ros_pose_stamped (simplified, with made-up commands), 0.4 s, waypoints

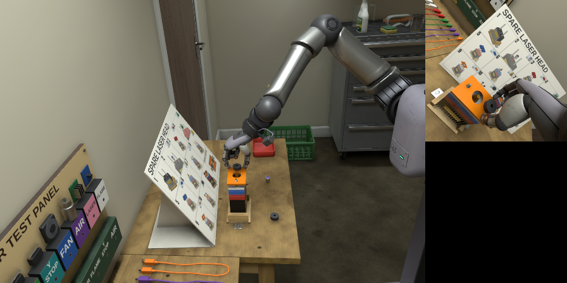R 550 -92 156, 0 0 -100, 99 -14 0, 22, tips 13 15 104, 13 63 105, 6 36 59, -9 35 51. Base. Camera 586 770 734, 3 -87 -49, -100 2 -10
pose: {position: {x: 0.5502, y: -0.0923, z: 0.1562}, orientation: {x: 0.756, y: 0.655, z: -0.002, w: 0.000}}
gripper: {position: 0.0217}
thumb: {thumb_x: 0.0132, thumb_y: 0.0154, thumb_z: 0.1043}
index: {index_x: 0.0127, index_y: 0.0635, index_z: 0.1055}
middle: {middle_x: 0.0057, middle_y: 0.0360, middle_z: 0.0586}
ring: {ring_x: -0.0087, ring_y: 0.0347, ring_z: 0.0507}
base: {forward: 0.0000, left: 0.0000, turn_left: 0.000}

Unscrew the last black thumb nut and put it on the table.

pose: {position: {x: 0.5437, y: -0.0905, z: 0.1553}, orientation: {x: 0.756, y: 0.655, z: -0.002, w: 0.000}}
gripper: {position: 0.0222}
thumb: {thumb_x: 0.0129, thumb_y: 0.0154, thumb_z: 0.1043}
index: {index_x: 0.0127, index_y: 0.0639, index_z: 0.1054}
middle: {middle_x: 0.0049, middle_y: 0.0362, middle_z: 0.0616}
ring: {ring_x: -0.0086, ring_y: 0.0338, ring_z: 0.0558}
base: {forward: 0.0002, left: 0.0000, turn_left: 0.000}
